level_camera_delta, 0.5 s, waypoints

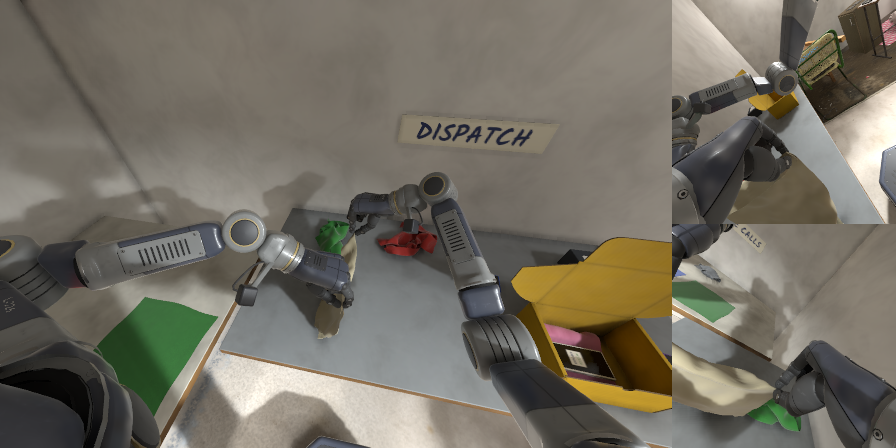R 46 451 476, -32 94 12, -88 -35 32, 0, tips 14 33 124, 17 47 124, 7 45 62, -10 43 56, -22 42 51. L 3 452 257, 23 97 -3, -97 23 12, 0, tips 15 -47 123, 16 -62 125, 7 -45 63, -10 -43 56, -22 -42 51. Base. Head 10 42. Camera 683, 0 67 74, 100 0 0

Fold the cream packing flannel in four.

R517504497500500500500t501510497i502491496m500499501r500499501l501499501 L516504497500500500501t501494498i501507498m500500500r500500500l501501501 B500499500
